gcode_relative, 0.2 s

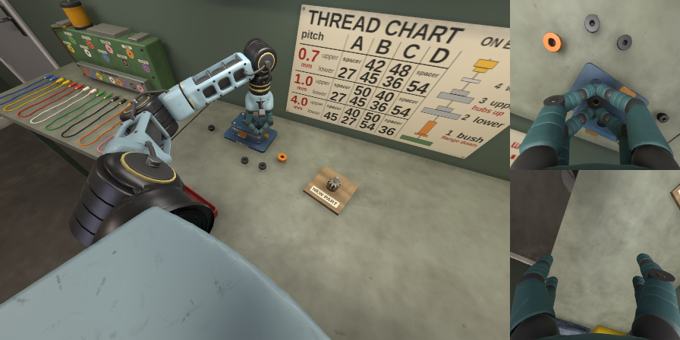R 376 -249 269, -2 0 -100, 66 75 -1, 112, tips 19 -66 131, 19 66 131, -19 66 131, -19 -66 131. L 463 419 87, 0 0 -100, -77 64 0, 0, tips 19 7 130, 19 -6 130, -19 -8 130, -19 6 130. Base. Head 47 52. Camera 105 56 514, 41 44 -79, 73 -68 0

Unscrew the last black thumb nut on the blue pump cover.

T2 G91 G1 X-0.4 Y0.4 Z0.1 A0.0 B0.0 C0.5 S11.7
T2 M100 (thumb) 0.1 1.4 -0.3
T2 M100 (index) 0.0 -2.7 1.0
T2 M100 (middle) 0.0 -1.3 0.1
T2 M100 (ring) 0.0 1.7 0.8
